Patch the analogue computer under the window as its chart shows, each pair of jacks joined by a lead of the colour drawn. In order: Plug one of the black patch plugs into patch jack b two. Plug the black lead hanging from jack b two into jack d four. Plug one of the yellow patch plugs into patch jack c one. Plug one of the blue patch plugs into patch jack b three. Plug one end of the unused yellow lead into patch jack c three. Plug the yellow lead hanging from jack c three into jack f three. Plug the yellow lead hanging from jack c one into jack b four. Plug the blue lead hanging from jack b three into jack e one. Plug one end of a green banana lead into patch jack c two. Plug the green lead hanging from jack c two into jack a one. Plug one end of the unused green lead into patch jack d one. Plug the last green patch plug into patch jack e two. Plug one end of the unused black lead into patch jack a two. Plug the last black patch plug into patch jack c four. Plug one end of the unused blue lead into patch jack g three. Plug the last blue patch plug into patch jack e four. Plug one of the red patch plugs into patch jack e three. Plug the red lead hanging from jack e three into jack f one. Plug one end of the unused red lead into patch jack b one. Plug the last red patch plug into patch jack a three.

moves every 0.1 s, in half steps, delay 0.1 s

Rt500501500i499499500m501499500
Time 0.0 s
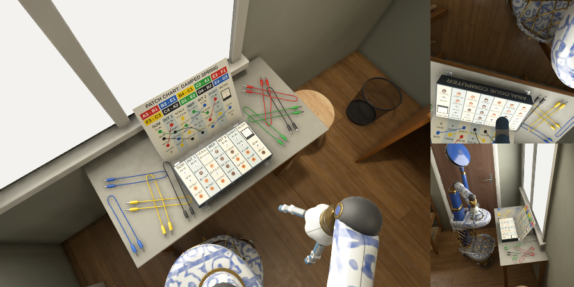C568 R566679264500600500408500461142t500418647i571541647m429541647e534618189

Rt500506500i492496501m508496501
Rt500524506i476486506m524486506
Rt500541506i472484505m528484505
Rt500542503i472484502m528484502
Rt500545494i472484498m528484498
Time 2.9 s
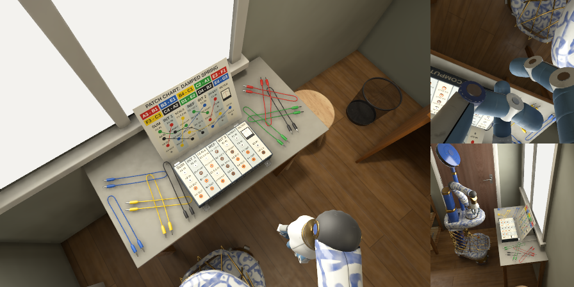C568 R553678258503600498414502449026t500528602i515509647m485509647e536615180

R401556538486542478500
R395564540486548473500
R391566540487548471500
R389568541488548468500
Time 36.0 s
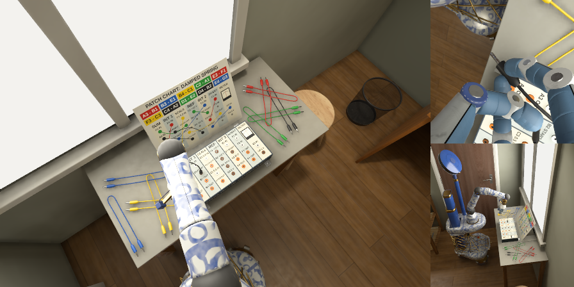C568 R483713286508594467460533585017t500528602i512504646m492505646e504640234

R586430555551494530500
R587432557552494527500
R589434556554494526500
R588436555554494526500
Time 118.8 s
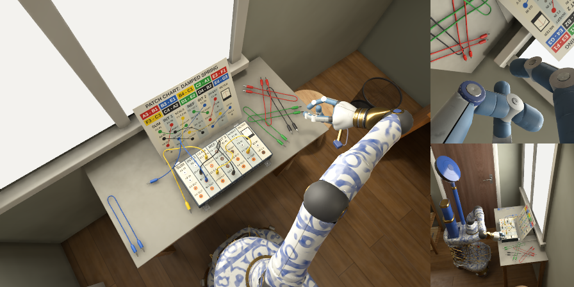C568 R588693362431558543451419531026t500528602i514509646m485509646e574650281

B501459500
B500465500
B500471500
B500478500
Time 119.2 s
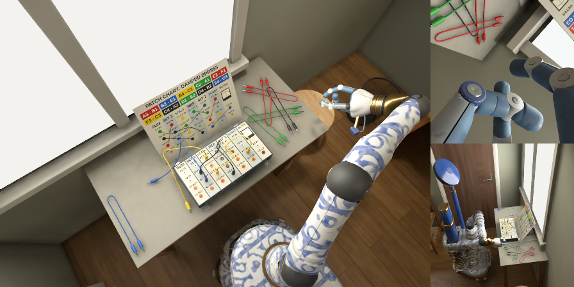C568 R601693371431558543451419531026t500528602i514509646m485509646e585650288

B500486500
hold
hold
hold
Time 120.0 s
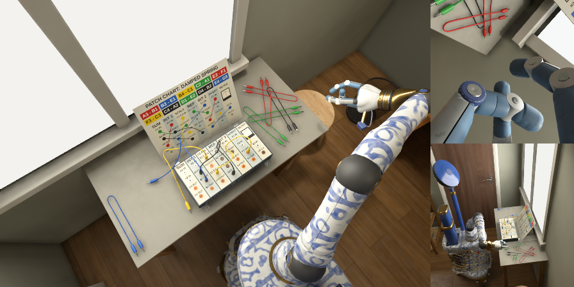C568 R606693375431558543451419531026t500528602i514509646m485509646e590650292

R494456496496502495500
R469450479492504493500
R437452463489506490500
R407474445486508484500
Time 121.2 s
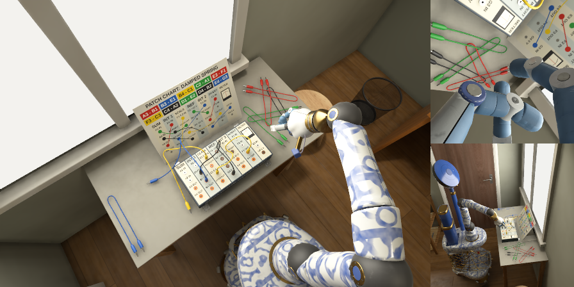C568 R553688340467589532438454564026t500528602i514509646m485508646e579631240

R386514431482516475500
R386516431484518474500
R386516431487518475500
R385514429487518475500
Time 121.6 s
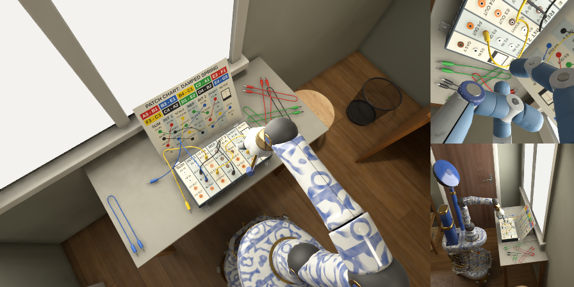C568 R528692324490596525440474576026t500528602i514509646m485508646e578631238

R386516431487518475500
R384516432487518475500
R383518430489518474500
R383518430490518474500
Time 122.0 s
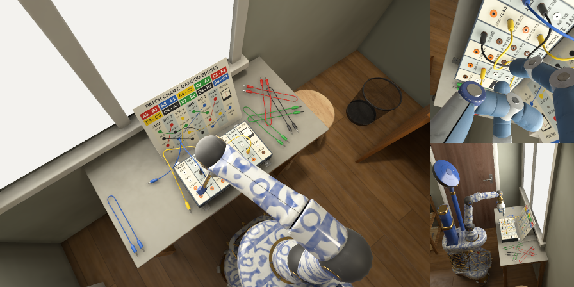C568 R500696306515598515449495586026t500528602i514509646m485508646e559633252

R385520429491518475500
R388528432491516475500
R392542437492516477500
R417574452495514480500
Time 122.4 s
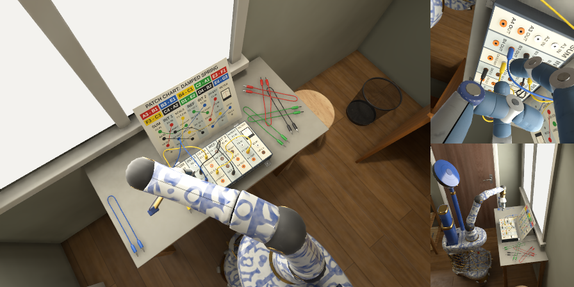C568 R479701292533594507459508591026t500528602i514509646m485508646e538641260

R446604467497510484500
R474614485497506488500
R497604497497504493500
R511578500
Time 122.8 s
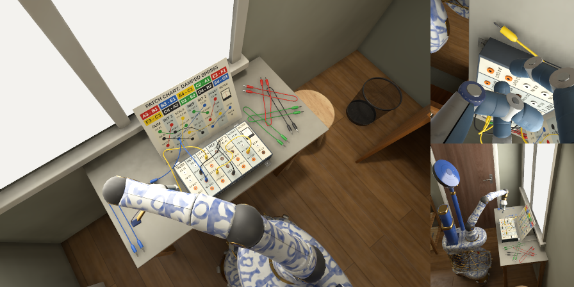C568 R469723286545589503467514593026t500528602i514509646m485508646e520654263

R513550499
R508522499
hold
hold
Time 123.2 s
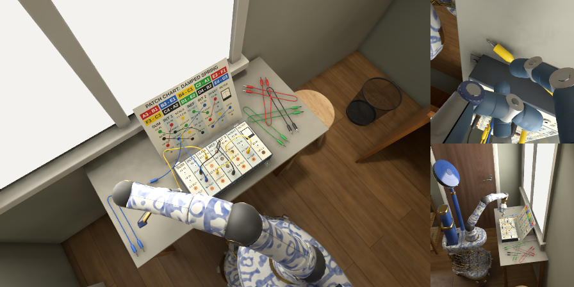C568 R471732285545589502467515593026t500528602i514509646m485508646e519655264

hold
R506504504513520501500
R511510506529542502500
R514512507546562505500
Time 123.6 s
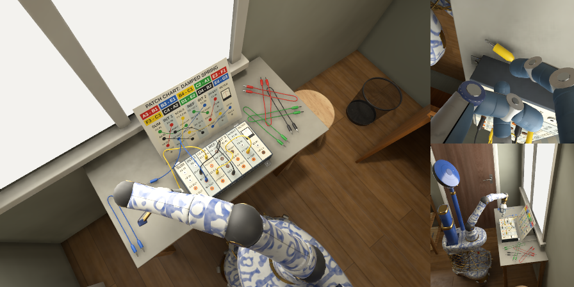C568 R472733286545589504482504598026t500528602i514509646m485508646e519654262

R514512507557576509500
R513512505560582512500
R513512505561584514500
R513512505560582517500
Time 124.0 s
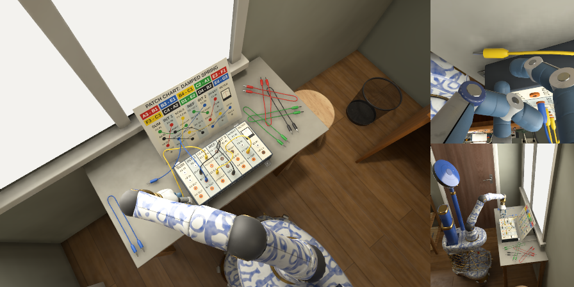C568 R475736287544589515534468588026t500528602i514509646m485508646e520652257

R512514503557574518500
R508518503539552513500
R505522502521528508500
R503532501
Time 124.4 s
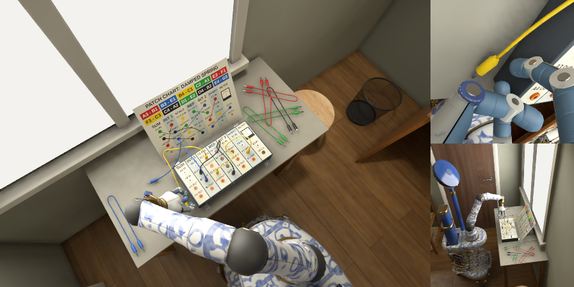C568 R477740289543587525572450548026t500528602i514509646m485508646e520651250

R499536498503502501500
R485524491
R471508484
R462500480
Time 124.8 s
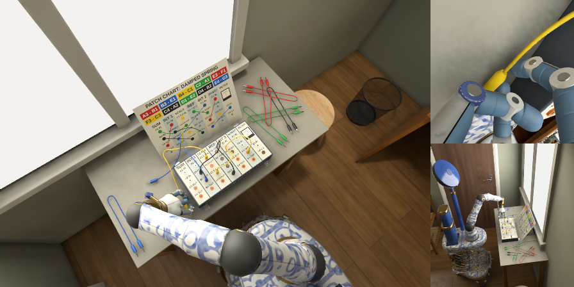C568 R474745287543586526574450544026t500528602i514509646m485509646e516654249

R462500480i501499500
R465500481
R468498482
R480484489
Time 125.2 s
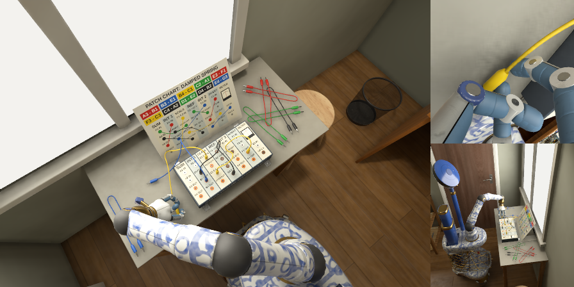C568 R467745283543586526574450545026t500528602i515509646m485509646e512657248

R495470498498500501500
R501472502492496501500
R500482504482488499500
R501488508459470501500
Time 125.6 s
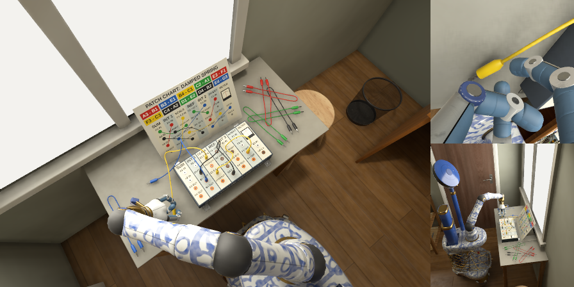C568 R465740282542588522572453551026t500528602i515508646m485509646e513657249

R502490510434454505500
R502492514423444510500
R500494515420440516500
R502496514419438525500
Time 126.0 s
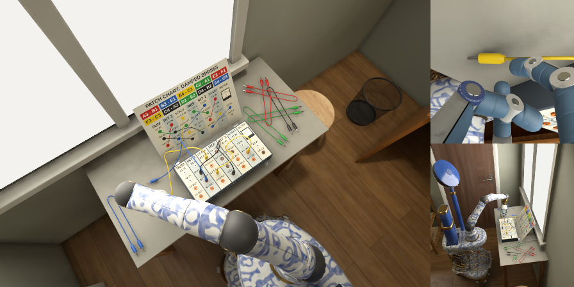C568 R465739284535593493549488586026t500528602i515508646m485509646e516656260

R503496516423440533500
R503498516426442540500
R500500515427446544500
R502498514443458539500
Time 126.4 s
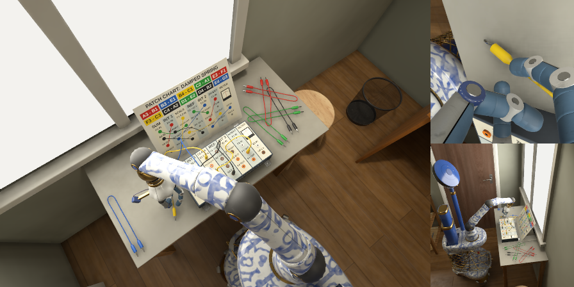C568 R465738286524586455501546589026t500528602i515508646m485509646e520661278

R501498513462474528500
R501498506481488515500
hold
hold
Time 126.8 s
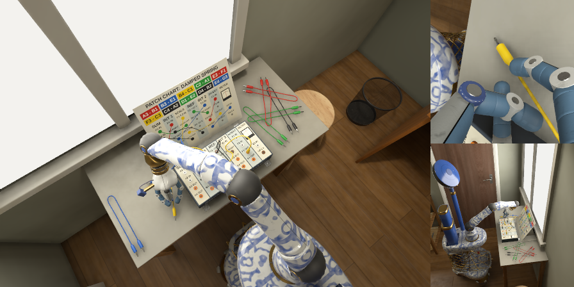C568 R465737287519577439477564573026t500528602i515508646m485509646e522668288

R503506483500506500500
R503512468500512500500
R504518470500516500500
R502528479500516500500
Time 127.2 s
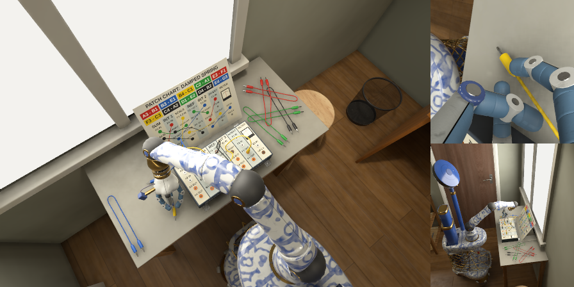C568 R465740282514577437483564575026t500528602i515508646m485509646e525664287

R501534488500510500500
R499532494500506500500
R500520500
R502514499i501507503m499507503
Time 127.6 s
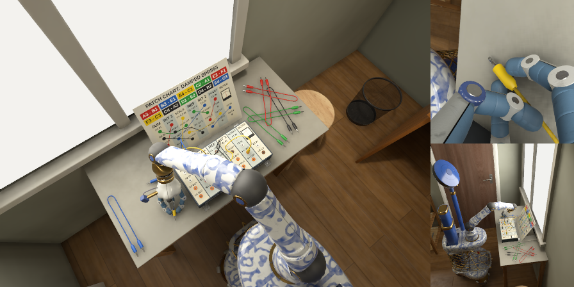C568 R465744281511576436487564575022t500528602i514503644m486503644e525664287

Ri503514505m498514505
Ri503520506m498519506
Ri490508502m512507501
Ri475497489m524497489
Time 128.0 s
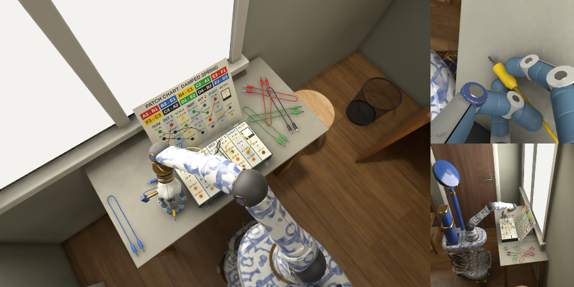C568 R466744281510576436487564575021t500528602i513504646m488504646e525664287

hold
hold
Ri479502490m520502490
hold
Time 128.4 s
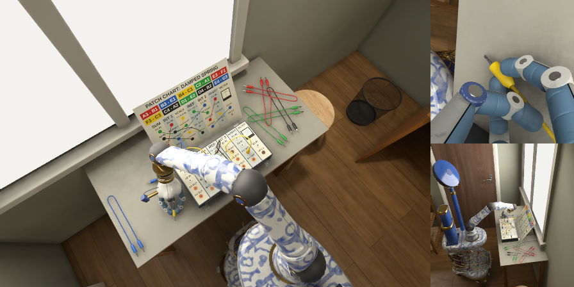C568 R465745281510577437487564575017t500528602i511500644m490500644e525664287

hold
hold
Rm520503491
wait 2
R500488496
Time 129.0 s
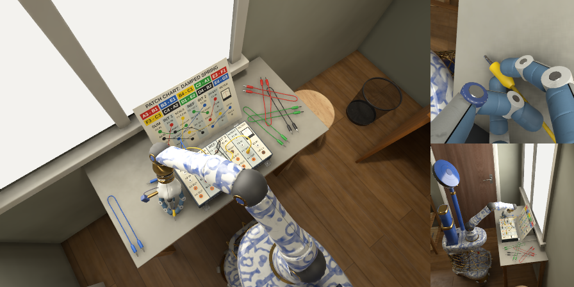C568 R465745281510577437487564575017t500528602i511500644m490500644e525664287

R500464496
R502430499506500499500
R505404502516500497500
R516390506532504494500
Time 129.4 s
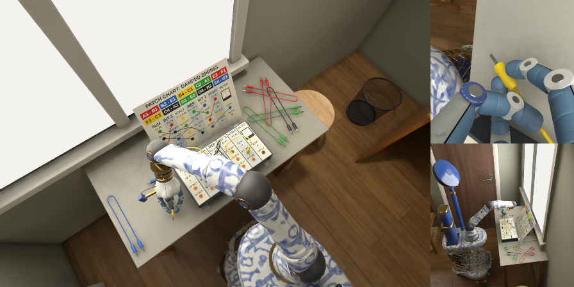C568 R466731281511580441488560579018t500528602i511507646m490502645e528657282

R533390514545506493500
R551394521554508493500
R562402531561510494500
R570408534564510495500
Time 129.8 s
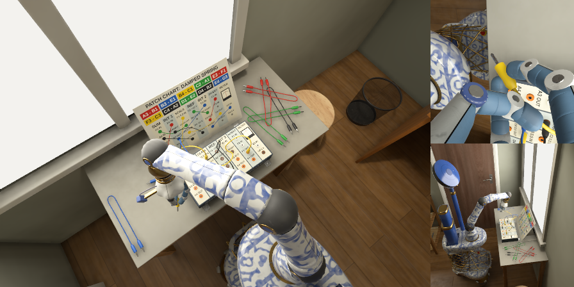C568 R476709287511596476495525597018t500528602i511507646m490502645e541641265

R573410535564510495500
R576414536565510497500
R576426536565510497500
R570476534564510500500
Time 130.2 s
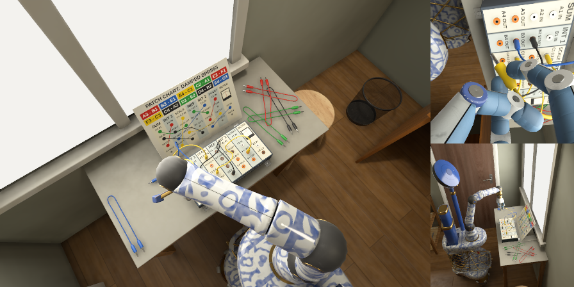C568 R490692295511598516502483599018t500528602i511507646m490502645e555634252

R560534530564510502500
R536582517561508503500
R512610503554506502500
R501614497537504503500
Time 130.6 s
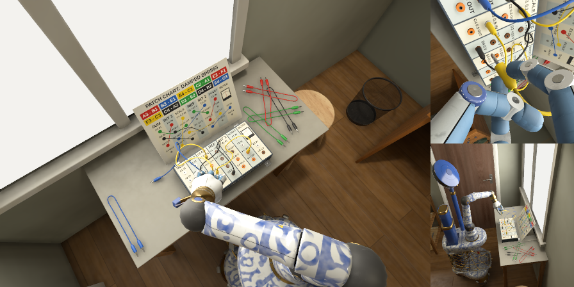C568 R501702301512581557511442581018t500528602i511507646m490502645e568631241

R498604496521500504500
R499578498
R499552498
R502526499
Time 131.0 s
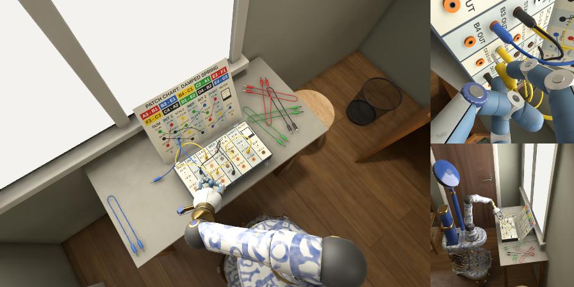C568 R501722301512573568512431572018t500528602i511507646m490502645e560632245

R502508499500500500500
hold
hold
R500502496
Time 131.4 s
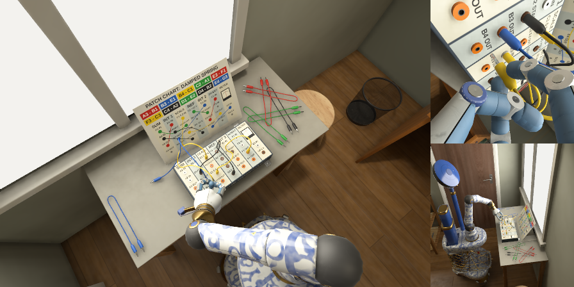C568 R501723301512573568512431572018t500528602i511507646m490502645e559632245

R500506491
R501510487
R501508488
R501504493
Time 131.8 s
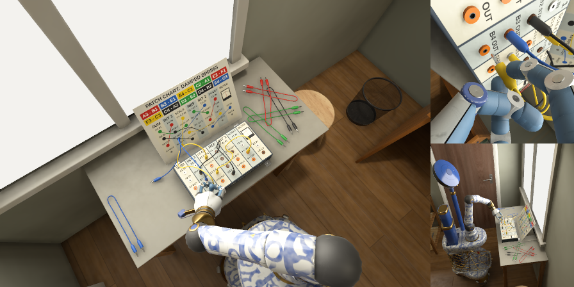C568 R501725299512573568512431572018t500528602i511507646m490502645e559632245

R501502497
hold
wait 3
R502502499
R502506499
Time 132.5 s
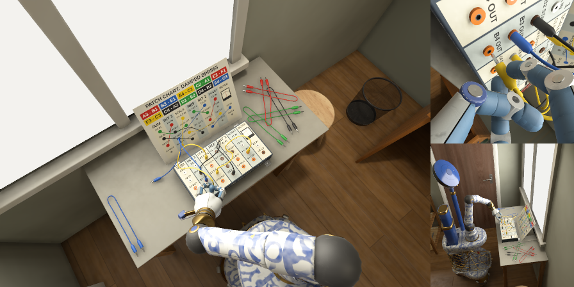C568 R501725298512573568512431572018t500528602i511507646m490502645e559632245

R500506500
R500506500
R500506500
R498504501
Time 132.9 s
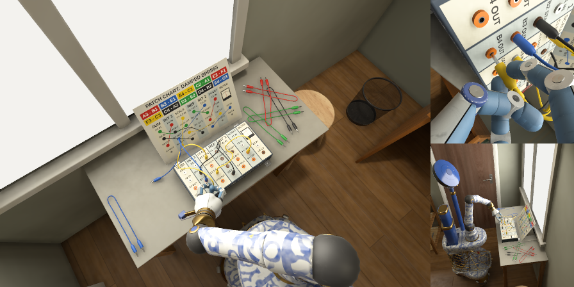C568 R501727298512573568512431572018t500528602i511507646m490502645e558632246

R497502503
R497502503
R496504502
R496506502
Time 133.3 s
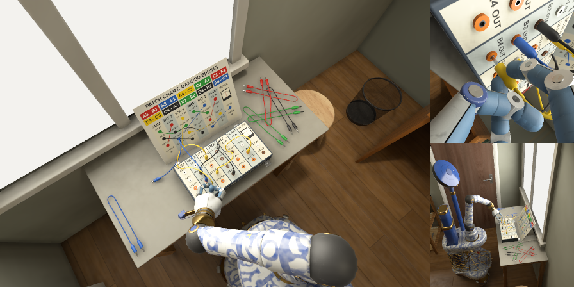C568 R501727299512573568512431572018t500528602i511507646m490502644e557632246

R498510501
R500512500
R500512500
R499510503
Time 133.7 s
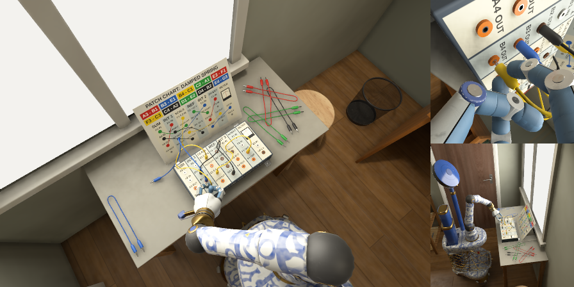C568 R500729298512573568512431572018t500528602i511508647m491503644e556633247

hold
R498506501
hold
hold
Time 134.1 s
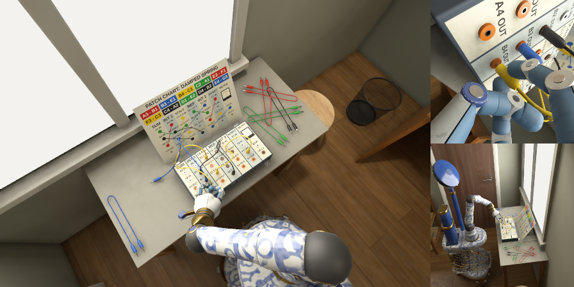C568 R500730299512572568512431571019t500528602i511509647m491504644e555633247

hold
Ri503502500m488507499
Ri504502500m489506498
Ri505502500m489506498
Rm492504500
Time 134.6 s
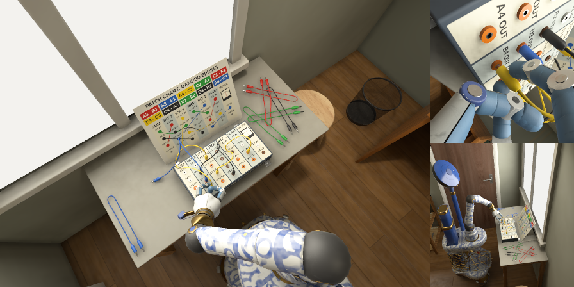C568 R500730299512573568512431572025t500528602i513510646m485508643e555633247

Ri501499500m500500503
Ri499498500m504498504
Ri499498500m506498503
hold
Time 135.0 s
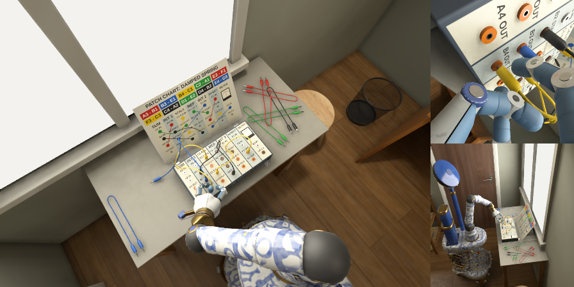C568 R500731299512573568512431572029t500528602i515510647m481510646e555633247

hold
Rm502499500
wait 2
R500488500
R500478500
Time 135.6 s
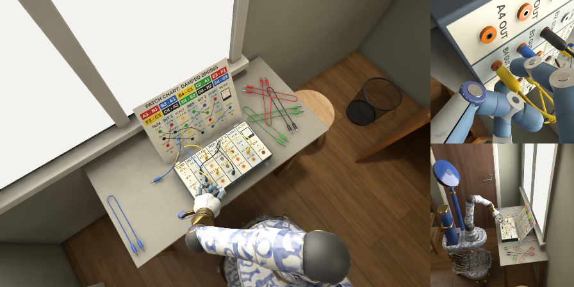C568 R500730299512573568512431572026t500528602i515509647m485508646e555633247

R500474500
R501476502
R501484502
R500494500
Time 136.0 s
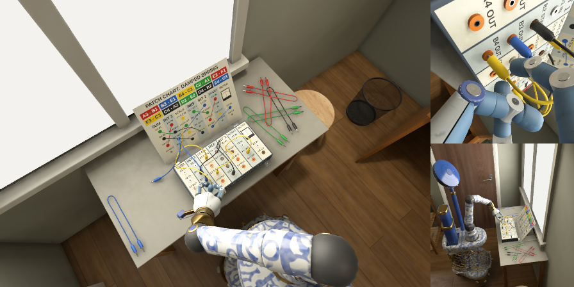C568 R500725299512573568512431572026t500528602i515509647m485508646e558632246

hold
hold
Ri492495500m509495499
Ri482489490m518490491
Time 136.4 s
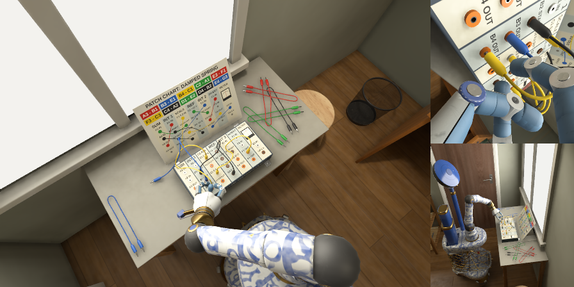C568 R500725299512573568512431572023t500528602i514508647m487507646e558632246

hold
Ri484491487m514492489
Ri478490483m521490483
Ri477491483m522491483
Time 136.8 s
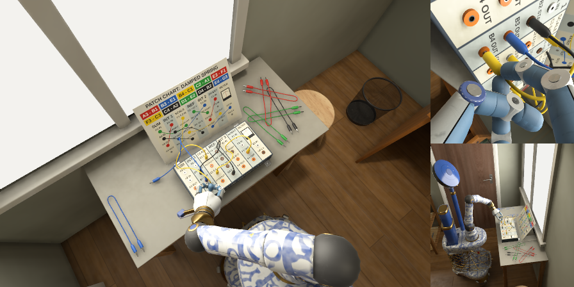C568 R500725299512573568512431571012t500528602i508502643m493501643e558632246

Ri478492484
Rm520493485
Ri480492485
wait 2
R498508496
R498516496
R498522496
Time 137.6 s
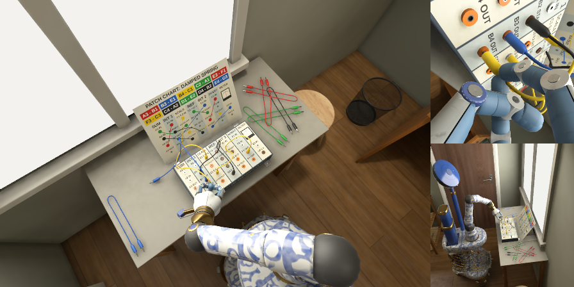C568 R500725299512572568512431571011t500528602i506502643m494501642e558632246

R499526498
R500530500
R500530500
R499526498
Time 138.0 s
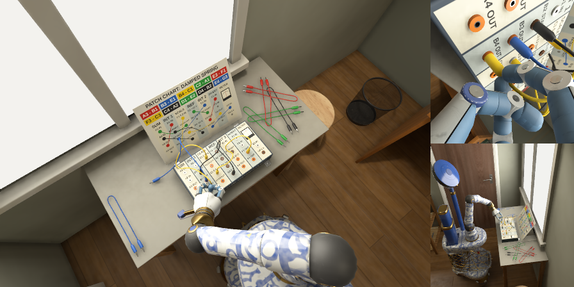C568 R500727299512572568512431571014t500528602i506506643m493506642e556632246

hold
hold
hold
Ri509505498m492504498
Ri511506498m489506498
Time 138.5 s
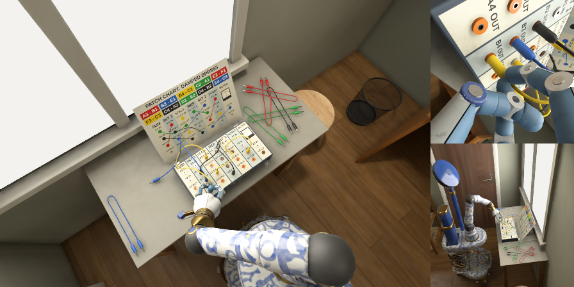C568 R500727298512572569512430571016t500528602i506508643m493508643e556633246

Ri512505498m488505498
Ri512505499m486505498
Ri502500503m496501503
Ri497496504m504496504
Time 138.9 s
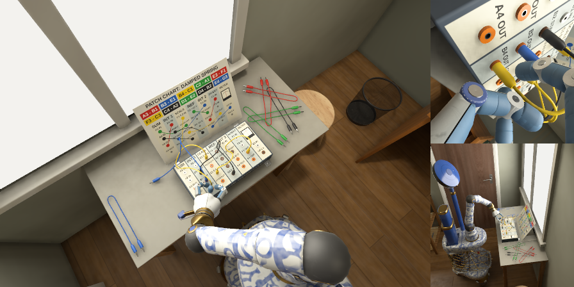C568 R500730299512573568512431572034t500528602i518514640m481514640e555633247

Ri494494503m509493503
Ri496495503m506495504
hold
hold
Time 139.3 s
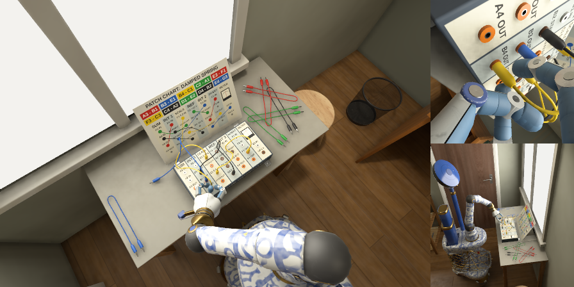C568 R500730299512573568512431572027t500528602i516510645m485509644e555633247

hold
hold
R498484486
R495462469
R494432463
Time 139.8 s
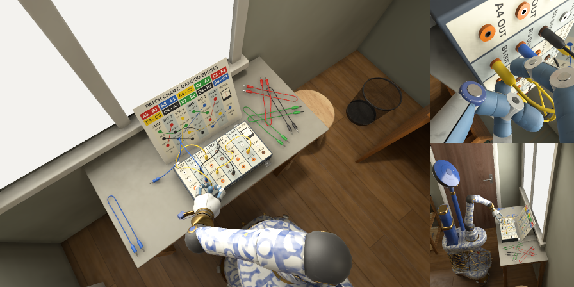C568 R500727296512573568512431572026t500528602i515509646m485509647e558632245

R490406467498502501500
R475392489492508510500
R455390518483516525500
R424416545472526539500
